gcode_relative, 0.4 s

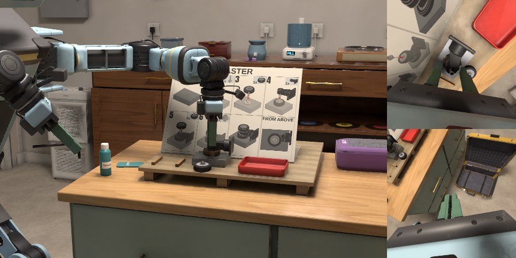R 515 -38 872, 41 49 -77, 76 -65 0, 4. L 524 496 774, -2 -1 -100, 61 -80 0, 42. Base. Camera 1309 -791 1154, -54 81 -23, 84 55 -1

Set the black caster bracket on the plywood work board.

T1 G91 G1 X0.0 Y0.0 Z0.0 A0.0 B0.0 C0.0 S0.1
T2 G91 G1 X0.1 Y-0.4 Z-10.9 A0.1 B0.5 C0.0 S41.7
